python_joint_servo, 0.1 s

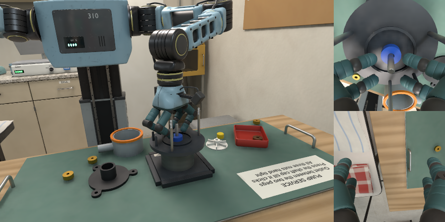R joints 111 54 -102 103 -77 93 138, 471 -233 243, 0 0 -100, 0 100 0, 112, tips 19 -66 131, 19 66 131, -19 66 131, -19 -66 131. L joints 90 52 -104 99 -92 76 -5, 485 232 84, 0 -1 -100, 60 -80 1, 31, tips 19 24 109, 19 -23 109, -19 -23 109, -19 24 108. Torso joints 745. Base. Camera 966 146 322, -93 15 -33, 17 98 -4
right.servo_j([1.939, 0.938, -1.774, 1.793, -1.341, 1.618, 2.408])
right.gripper.move(0.112)
right.move_thumb(0.019, -0.066, 0.131)
right.move_index(0.019, 0.066, 0.131)
right.move_middle(-0.019, 0.066, 0.131)
right.move_ring(-0.019, -0.066, 0.131)
left.servo_j([1.574, 0.901, -1.808, 1.734, -1.609, 1.329, -0.094])
left.gripper.move(0.031)
left.move_thumb(0.019, 0.024, 0.109)
left.move_index(0.019, -0.023, 0.109)
left.move_middle(-0.019, -0.023, 0.109)
left.move_ring(-0.019, 0.024, 0.108)
torso.move(0.745)
base.move(0.000, 0.000, 0.000)

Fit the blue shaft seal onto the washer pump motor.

right.servo_j([1.940, 0.940, -1.774, 1.795, -1.341, 1.618, 2.410])
left.servo_j([1.631, 0.917, -1.774, 1.762, -1.570, 1.406, -0.090])
left.move_index(0.019, -0.024, 0.109)
left.move_ring(-0.019, 0.031, 0.110)
